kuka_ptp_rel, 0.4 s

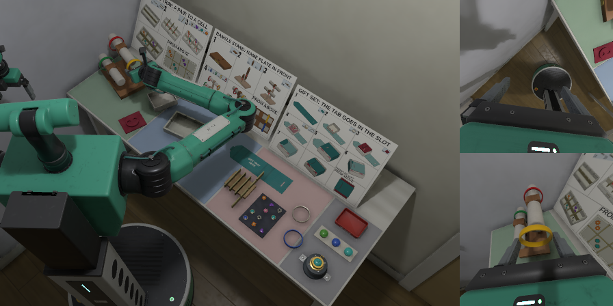R joints 73 43 -81 110 -141 41 47, 681 -71 173, 69 53 -49, 60 -80 -2, 69. L joints -17 129 29 127 125 -74 48, 420 300 297, 0 0 -100, 0 -100 0, 110. Torso joints 597. Base. Camera -542 -501 1456, 53 2 -85, 2 -100 -1

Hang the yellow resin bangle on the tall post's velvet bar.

R: PTP_REL {A1 0.08, A2 -0.23, A3 0.06, A4 -0.37, A5 0.23, A6 -0.05, A7 -0.24}
R: GRIP(59.3)
